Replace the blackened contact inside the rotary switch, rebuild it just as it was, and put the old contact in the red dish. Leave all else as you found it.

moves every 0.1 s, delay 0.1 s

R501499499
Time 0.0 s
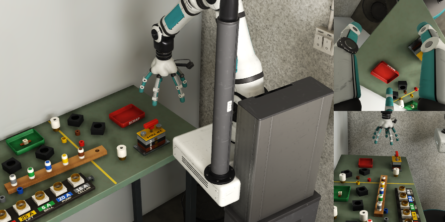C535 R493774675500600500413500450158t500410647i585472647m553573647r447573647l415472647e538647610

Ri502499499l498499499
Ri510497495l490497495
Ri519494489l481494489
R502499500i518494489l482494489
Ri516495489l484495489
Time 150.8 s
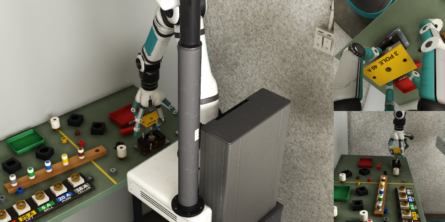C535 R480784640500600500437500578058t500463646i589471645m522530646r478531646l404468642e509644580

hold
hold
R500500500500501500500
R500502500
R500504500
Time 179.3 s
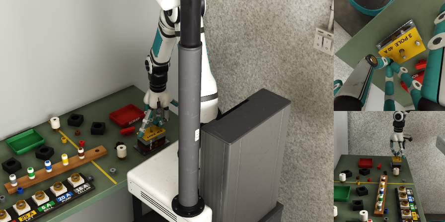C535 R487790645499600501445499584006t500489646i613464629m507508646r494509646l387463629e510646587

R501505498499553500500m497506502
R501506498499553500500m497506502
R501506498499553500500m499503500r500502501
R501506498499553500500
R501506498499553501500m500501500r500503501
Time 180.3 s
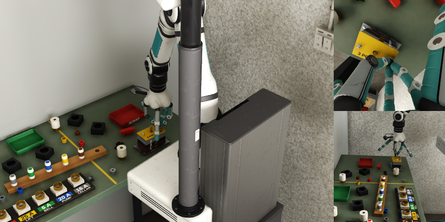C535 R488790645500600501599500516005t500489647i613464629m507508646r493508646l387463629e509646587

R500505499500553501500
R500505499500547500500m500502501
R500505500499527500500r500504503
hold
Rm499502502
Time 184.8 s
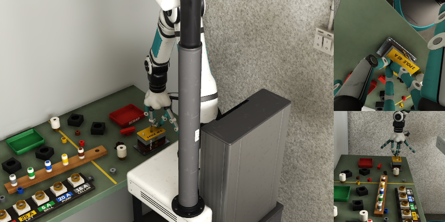C535 R487790645500600500405500469006t500489646i613464629m507508646r493509647l387463629e509646588

R502505500500553500500t500500501m500503503r501500500
R502505500500553500500r501500500
R502504500500553499500m501505503
R502505500500553499500
R502505499500553500500m502506503
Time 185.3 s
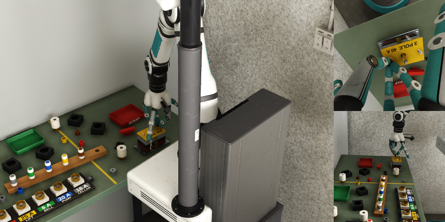C535 R487790645500600500429500571005t500489647i613464629m506507646r492509647l387463629e509646588

R502505499500553500500
R502505499499553500500
R502505499499552500500m502507504
R502505499499552500500
R502505499499553500500m502508504
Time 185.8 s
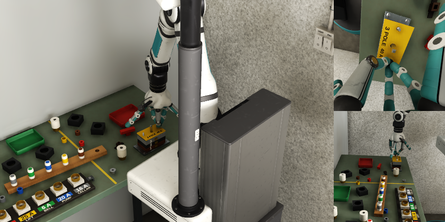C535 R487790645499600500510500599005t500489647i613464629m506507646r492509647l387463629e509646588

R502505498499553499500t500499500
R501505498499553499500m503509505
R501505498500553500500
R501505498500553500500m503509505
R501505498499553500500m503510505
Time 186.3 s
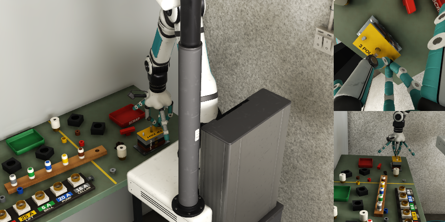C535 R487790645500600501589500546006t500489647i613464629m505507646r492509647l387463629e509646588

R501505499499553500500m504510505
R501505499499553501500t500501500
R501505498500553501500m504511505
R501505498500553500500m505511505r502499499
R501505499499539500500
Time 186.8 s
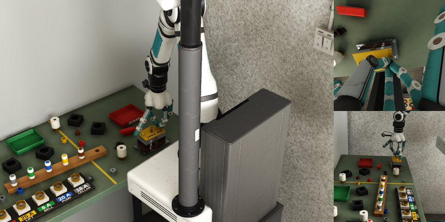C535 R488790645500600501587501450006t500489647i613464629m505508646r492510647l387463629e509646588

R501504499499518500500r503499499
Rm505512506r503498499
hold
Rm505512506
R501502499r503498498
R501498499
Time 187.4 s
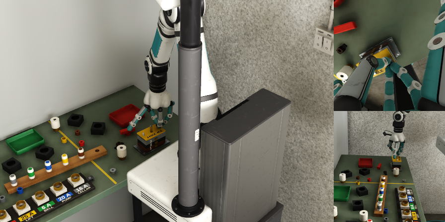C535 R487790645500600500572500430006t500489647i613464629m506508646r493510647l387463629e509646588

R502496498500487500500m505512506r502498499
R502497499500465500500m502504502r501499500
R501499500500452501500m498494497
R500500500500449501500m496491495r499501500
R501499499500449500500
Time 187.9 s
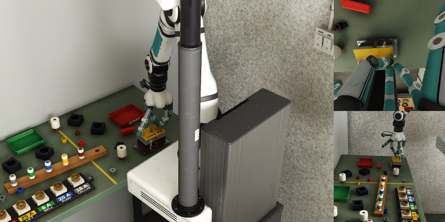C535 R487789645500600500599500487009t500489647i613464629m508513649r494509647l387463629e510646587

R501499499500449500500m498496498
R501500500500448500500
R501500500500448500500
R500499500500449500500
R500499499500449500500
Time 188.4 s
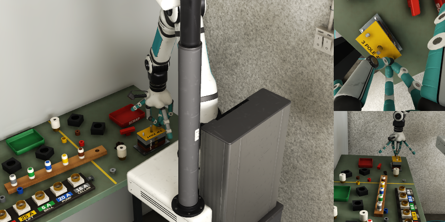C535 R487789645500600500565500576007t500489647i613464629m507510647r493509647l387463629e510646587

R501500499500448500500
R501500500500448500500
R501499500500449500500
R501499500500449500500
R501500499500448500500
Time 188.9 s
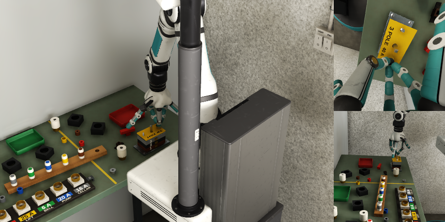C535 R487789645500600500482500598007t500489647i613464629m507510647r493509647l387463629e510646587

R501500499500448500500
R501499499500449500500
R501499500500449500500
R501500500500448500500
R500500500500448500500
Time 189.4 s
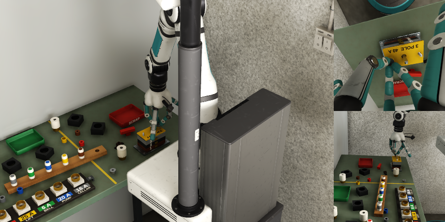C535 R488789645500600500408500538007t500489647i613464629m507510647r493509647l387463629e510646587

R500499499500449500500
R501499499500449500500
R501499500500448500500
R501500500500448500500
R501500499500449500500
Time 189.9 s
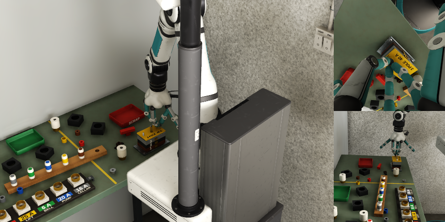C535 R487789645500600500418500443007t500489647i613464629m507510647r493509647l387463629e510646587

R501499499500449500500
R501499500500448500500
R501501500500456500500
R501506499500477500500
R501508499500502501500
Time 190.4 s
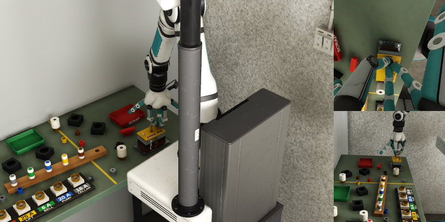C535 R488790645500600500492500400007t500489647i613464629m507510647r493509647l387463629e510646587

R501505500500528501500
R501505500500546500500
R501505500500552499500m498499499r499500502
R502505500500553499500t500499500
R502505500500553500500
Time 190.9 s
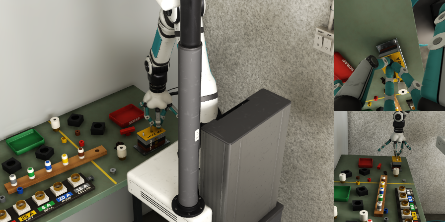C535 R487790645500600500425500433006t500489647i613464629m508509647r494509646l387463629e509646588

R502505500500553500500
R503505499499553500500r498501502
R503505499499553500500
R503505499499553499500
R502505498499553499500r497502503
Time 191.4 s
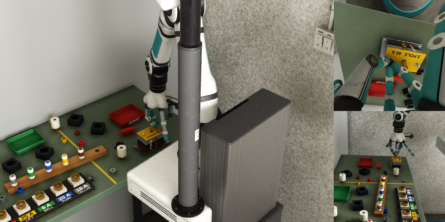C535 R487790645499600501404499526006t500488647i613464629m508509647r495508646l387463629e509646588

R502505498499553499500r496502503
R503505498499553500500t500501500
R503505497499553500500m498500500r496503503
R502505497499553500500r495503503
R502505497499553500500r495503503
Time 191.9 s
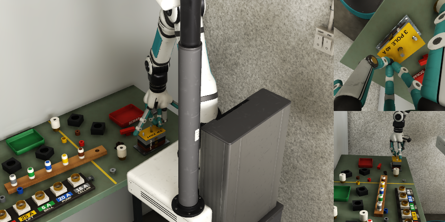C535 R487790646500600501470499595006t500488647i613464629m508509647r495508646l387463629e509646588

R501505497499553500500m498500499r495504503
R501505498499552500500t500501499
R501505498499552500500r495504503
R501505498499553501500
R501505498499553501500
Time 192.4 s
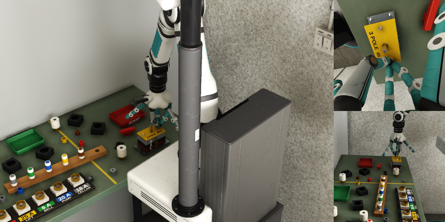C535 R487790646500600501555499584006t500489647i613464629m508509647r494508646l387463629e509646588

R501505498499553501500r495504504
R500505498499553500500
R500505498500553500500t500502499r494505504
R500505498500553500500
R500505499500553501500
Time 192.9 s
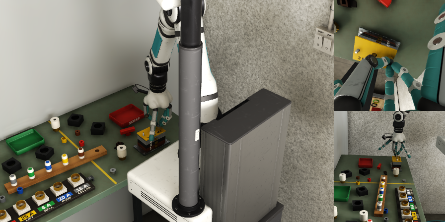C535 R488790645500600500600500500007t500488647i613464629m508510647r495509646l387463629e509646588

R500505499500553501500r492504504
R500505499500550500500
R499505499500531500500
R499505499500511501500r490502505
hold
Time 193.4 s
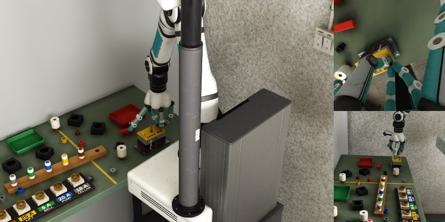C535 R488790645500600500572500431008t500489646i613464629m510510648r497511646l387463629e509646588

R499505499t500502500r488502505
R499504499t500500499m498501499r486503504
R498501499t500496500m500503499r483507504
R498497498500498500500t500490500m502506499r480510503
R500497499500480500500t500488500m505508499r488511500
R501497499500460500500t500492500m504506500r501505498
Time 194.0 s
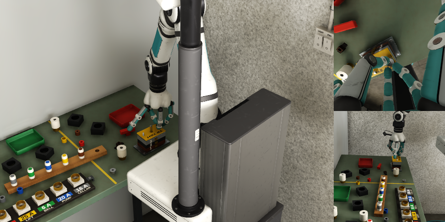C535 R487789645500600500576500435023t500483646i613464629m510513646r481516649l387463629e510646587

R501499500500452500500r506501497
R501499500500451500500r506499498
R501500500500450500500
R501500499500450501500m500501500r502499500
R501499499500450501500
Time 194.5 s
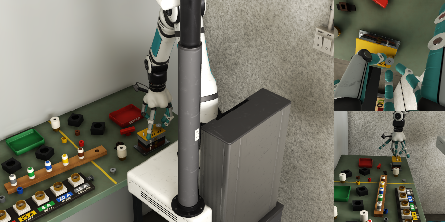C535 R487789645500600500598500522030t500477646i613464629m513518646r486519646l387463629e510646587

R501499500500450500500
R501500500500450500500
R500500499500450500500
R500499499500450500500
R501499500500451500500
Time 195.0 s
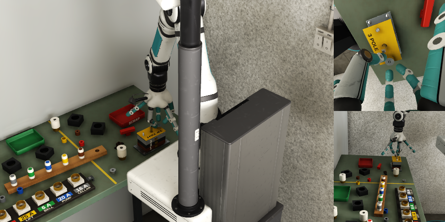C535 R487789645500600500547500588029t500477646i613464629m513519646r486519647l387463629e510646587

R501500500500451500500
R501500500500450500500
R501499499500450500500
R501499499500450500500
R501500500500450500500
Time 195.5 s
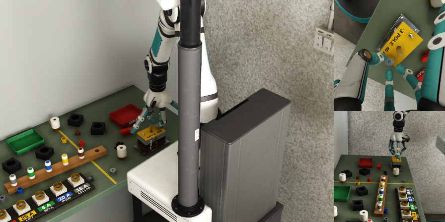C535 R487789645500600500446500584029t500477646i613464629m513519646r487519647l387463629e510646587

R501501500500454500500
R501504500500472500500
R500508499500490500500
R500508499
R501505500
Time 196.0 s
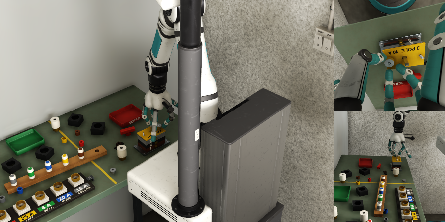C535 R487791645500600500410500544029t500477646i613464629m513519646r487519647l387463629e509647588

R501502500
hold
hold
Rt500501500m499499500r501498500
Rt500504500m497496500r503495500
R502500499t500508500m495493500r505493500
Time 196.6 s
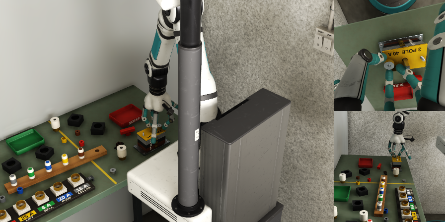C535 R487793645500600500410500544027t500479646i613464629m513518647r487517647l387463629e508647590

Rt500510500m494491500r507491500
Rt500504500m497496500r501499500
Rt500507496m496494496r505493496l501500501
R501501499t500522484i497501502m487483486r513482485l504501504
Rt500533472i494502505m481474475r520472474l506502505
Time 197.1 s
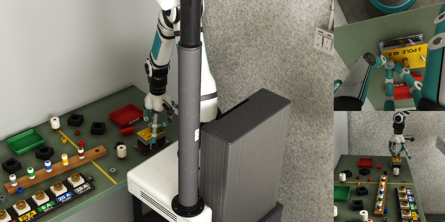C535 R487793645500600500410500544017t500484647i613464629m509513647r490514648l387463629e509647590

Rt500536468i494502505m480471472r522470470l506502506
Ri494502505m480472472l506502505
Ri494502505l506502505
Ri494502505m479472472l506502505
R501499499500504500500i494502504l506502504
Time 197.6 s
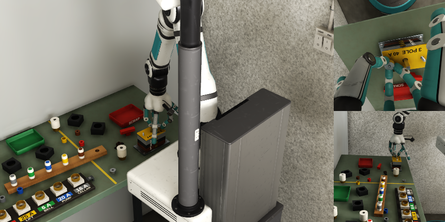C535 R487793645500600500410500544014t500486645i603467637m509512646r490512646l397467638e509647590

R501499499500522500500i494502504r523471471l503501502
R501499499500540500500
R501499499500548500500t500534470i494502503m476474472r520470471l503501502
R500498499500551500500
R500498499500551500500i495501502m472476471r515469472
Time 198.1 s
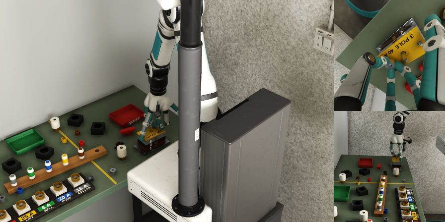C535 R488793645500600500461500592014t500486645i594470643m514509646r495514646l402468641e509647590

R500499499500550500500i495501502m471477471l502501501
R500498499500536500500
R500498499500515500500
Rt501534470m470477471r514468473l502501501
hold
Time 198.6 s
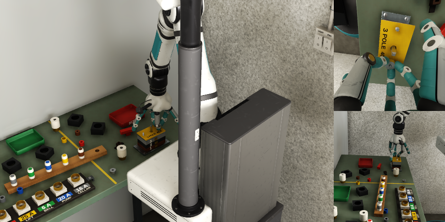C535 R488793645500600500511500599014t500486645i590471644m513510646r495514646l404469642e509647590

Rt501531474m473476472r516472476l503501501
R500499500t500516490m487488490r507486491l501500500
Rt500500499m501499500r501500500l498499499
Rt500499500m501500500r500501500
Rm501500500
Rt500500499m500501499r500500499
Rt500500499m501501499r500501499
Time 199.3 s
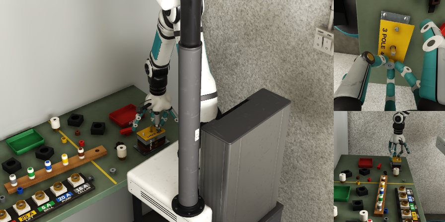C535 R488793645500600500511500599019t500483646i590471645m514511647r493516647l404469642e508647590

Rt500495500i504499498m503506500r496505499l497499498
R501499499t500489500i513496492m504510500r492508499l490497493
R501497499t500489501i516495491m502509501r492506500l489496492
R501495499t500494501i514496491m500506501r494503501l489496491
R501489499t500499501i510497493l491497493
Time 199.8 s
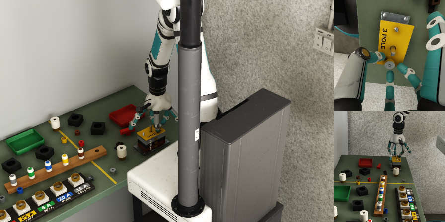C535 R487792645500600500511500599038t500472646i605466636m517521647r485522646l394466635e509647589

R501480499i507498494m499501500l494498495
R497478496500497501500i506498495l496499497
R491482490500493501500r500499500
R482489480500487500500l499500499
R474495470500480500500
